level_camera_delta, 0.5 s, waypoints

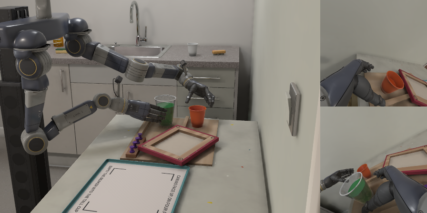R -36 545 1605, 54 41 74, 81 0 -59, 96, tips 15 -9 124, 21 101 126, 4 102 125, -13 103 122, -28 102 103. L 171 555 1739, -15 49 -86, -98 0 18, 94, tips 15 7 124, 21 -101 126, 4 -102 125, -13 -102 122, -28 -101 104. Base. Camera 646, -1 31 95, 100 2 0

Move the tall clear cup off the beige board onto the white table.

R544523559500501500499t500501501i500501500m500499500r500500500l500500500 L500500500500500500499t500500500i500500500m500501500l500499500 B500500500
